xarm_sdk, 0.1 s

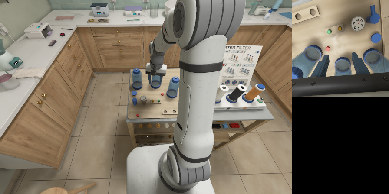R 526 32 154, 0 -1 -100, 26 97 -1, 54. Base. Camera -2 143 702, 60 -6 -80, -10 -100 0
arm.set_servo_cartesian([526.1, 32.2, 154.4, -179.6, -0.2, 165.0])
arm.set_gripper_position(417)
base.move(0.0, 0.0, 0.0)

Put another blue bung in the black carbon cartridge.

arm.set_servo_cartesian([535.2, 81.5, 127.2, -180.0, -0.1, 165.1])
